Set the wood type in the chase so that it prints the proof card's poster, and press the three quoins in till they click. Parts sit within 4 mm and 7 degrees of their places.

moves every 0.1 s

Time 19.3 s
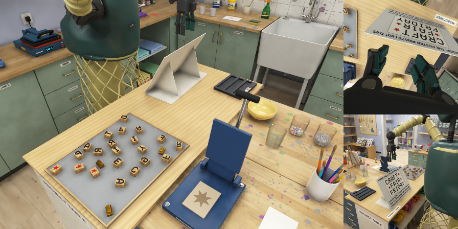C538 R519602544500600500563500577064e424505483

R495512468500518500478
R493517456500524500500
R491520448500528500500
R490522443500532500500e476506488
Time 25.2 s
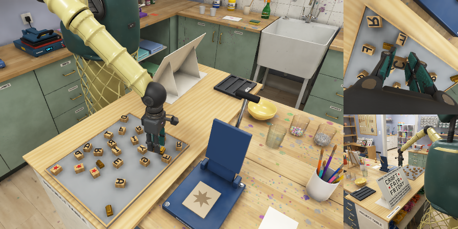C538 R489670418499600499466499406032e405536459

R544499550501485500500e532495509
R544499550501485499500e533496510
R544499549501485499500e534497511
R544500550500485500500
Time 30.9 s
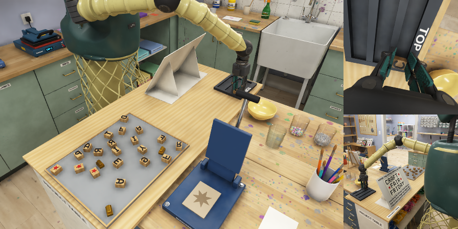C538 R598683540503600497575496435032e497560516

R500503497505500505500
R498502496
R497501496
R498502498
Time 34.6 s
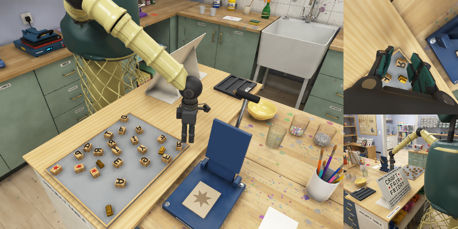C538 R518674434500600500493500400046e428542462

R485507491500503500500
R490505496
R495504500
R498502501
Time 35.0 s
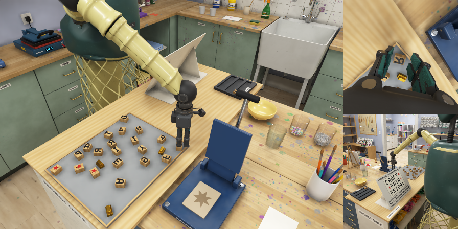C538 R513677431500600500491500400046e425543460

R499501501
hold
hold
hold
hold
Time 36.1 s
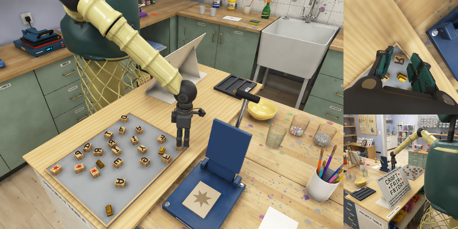C538 R513677431500600500491500400046e425543460

R499510501
R500513500
R500513500
R500510501
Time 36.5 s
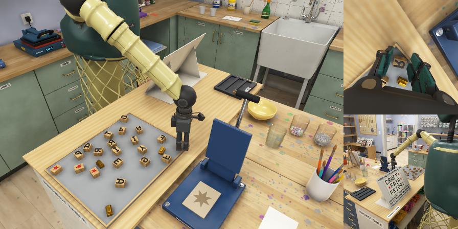C538 R513683431500600500491500400046e426547460

R500505501500500500478
R500502501
hold
hold
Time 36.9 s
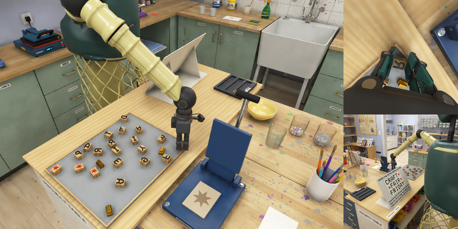C538 R513684431500600500491500400032e427548460

R500498500
R500489500
R500479501
R501474502e495484504
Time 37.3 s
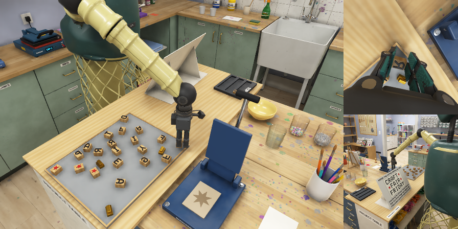C538 R513680431500600500491500400032e425545460

R502475504500499500500
R507480510500497500500
R513485516500495500500
R521492527500493501500
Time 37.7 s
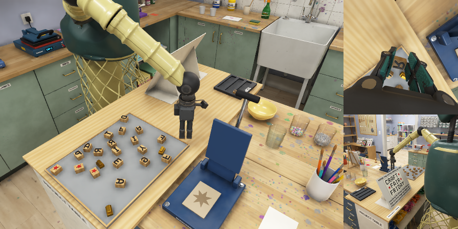C538 R517670436500600500496500400032e425539462

R528497537500491501500
R534500545500488500500e531495515
R537500549500487499500e534496517
R538500551500487500500
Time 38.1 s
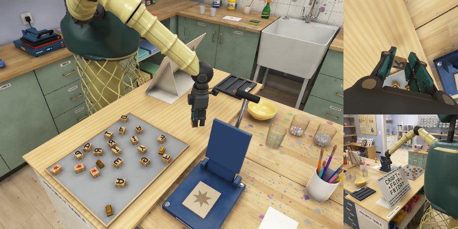C538 R531670453500600500512500401032e437537468

R538500551500487500500
R538500550500487500500
R538499550500487499500
R538499550500487499500e534504521
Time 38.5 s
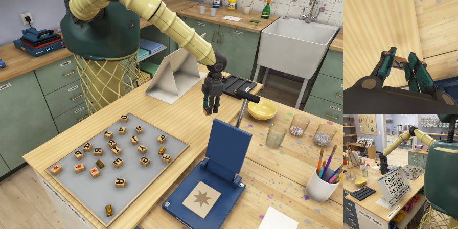C538 R550670478500600499534499406032e452539476

R538499550501488500500e535504524
R538500550501488500500
R538501550500487499500
R538500549500487499500
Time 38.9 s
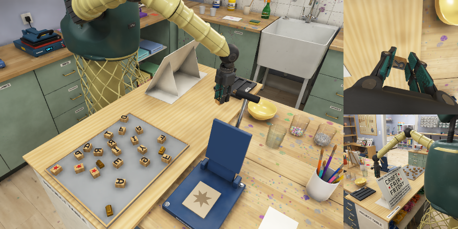C538 R567670500500600500551500414032e468542486

R538500550500487500500e533511528
R538500551500487500500e533511531
R538500551500487499500e532513531
R538501550500489499500
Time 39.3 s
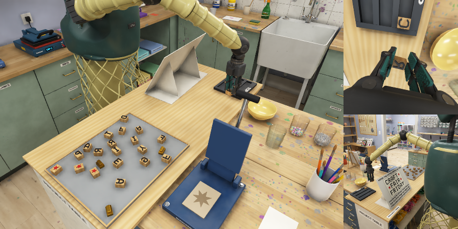C538 R584670522500600500567500426032e483548499

R538502548500490499500
R533508543500492499500
R528511536500494499500
R522511527500496499500e518516524
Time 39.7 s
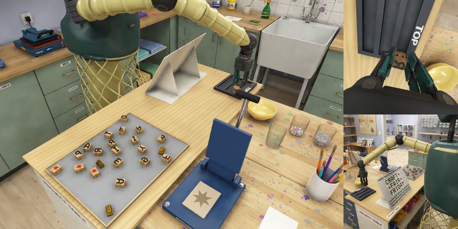C538 R598674540500600500575500434032e495557512

R515509519
R510507512500499500500
R506508507
R503510503
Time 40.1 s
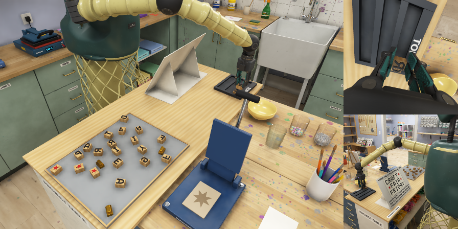C538 R602678545499600500576501435032e500563519

R501510501500500499500
R500507500
R499503500
hold
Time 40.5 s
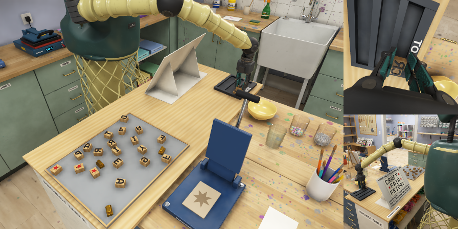C538 R602681545500600500576500435032e500565519

R500500500
R500500500
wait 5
R499500499
hold
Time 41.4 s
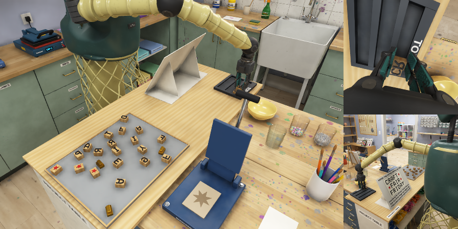C538 R602681545500600500576500435032e500565519

R500500500
hold
hold
R499500501496500496500
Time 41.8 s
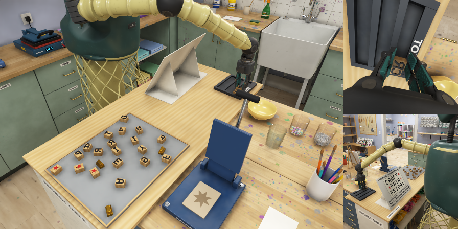C538 R602681545500600500576500435032e500565519

R498500501493499492500
R498500501494499492500
R499502501496500495500
R498503502
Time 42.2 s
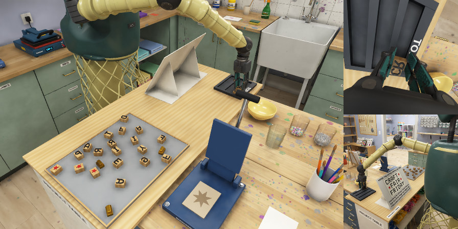C538 R602682545510599492576487436032e500558521

R498502502500500501500
R499502501503500504500
R500503499506500507500
R501504498506500507500
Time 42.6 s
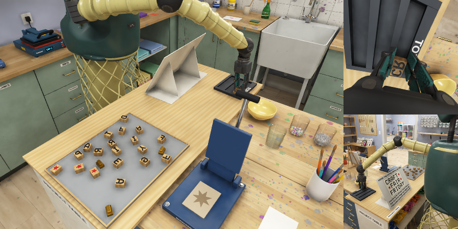C538 R602682545505600495576493436032e500562519

R500504497505500505500
R499502497
R498500497
R498501498
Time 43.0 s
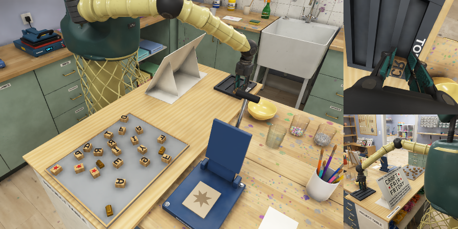C538 R601684544500600500576500435032e500566517

R499503499
R500503500500500501500
hold
hold
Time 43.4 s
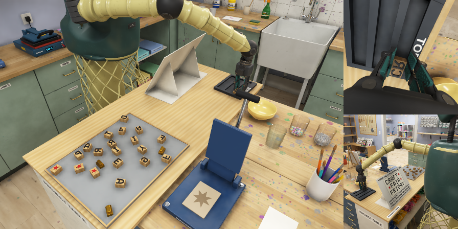C538 R601684544500600500576500435032e500567518

R500501500500500500514
R500500500500500500505
R500499500
R500497500
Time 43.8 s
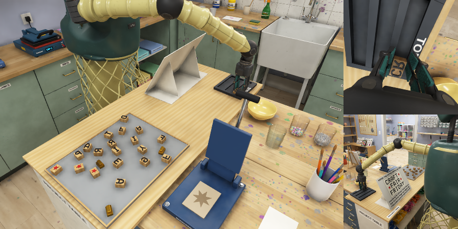C538 R601684544500600500576500436038e500567518

R500489501e499490502
R500481501
R499476500
R496477498500500500508
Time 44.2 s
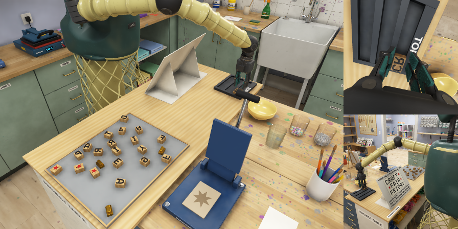C538 R601677544500600500576500436038e499561517

R491483494500501500500
R483490489500502500500
R471496481500503500500
R461498474500504501500e476477473
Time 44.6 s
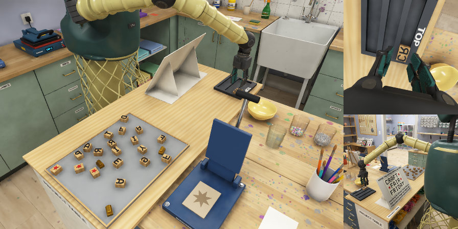C538 R593672539501600499575499433046e493553511

R453499469501504501500e471475470
R449499468501504500500
R447500467500505500500
R447499466500505501500
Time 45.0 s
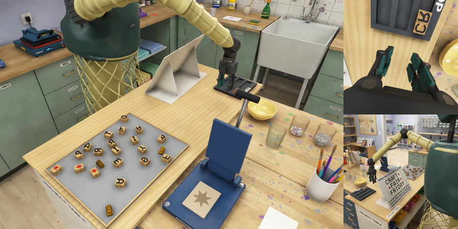C538 R572672525501600499570499429046e479542497

R447499466500504501500e464480472
R447500466500504501500e463480474
R447500466500505501500e462483475
R447500466500505501500e461485476
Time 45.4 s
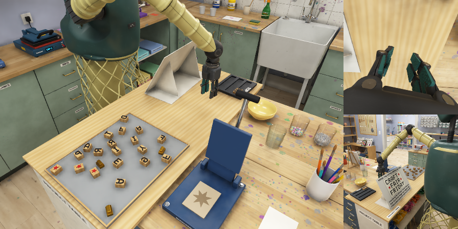C538 R548672510501600499565499424046e462533486

R447500466501505501500e460486477
R448499466500505501500
R448499466500505501500
R447500467500504501500
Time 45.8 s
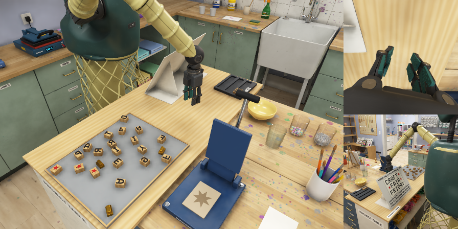C538 R525672495501600500559499419046e443527476

R447500466500504501500
R448500466500505501500e455492485
R448500467500505501500
R448499467499505501500
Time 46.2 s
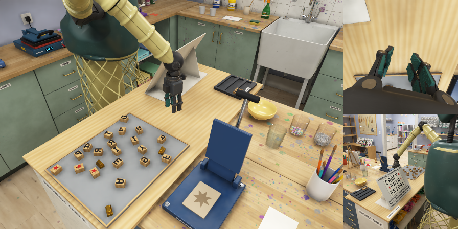C538 R501672481501600500553500415046e421524468

R447500467499504501500
R448502467500503501500e451500489
R454506471500503501500
R462509476
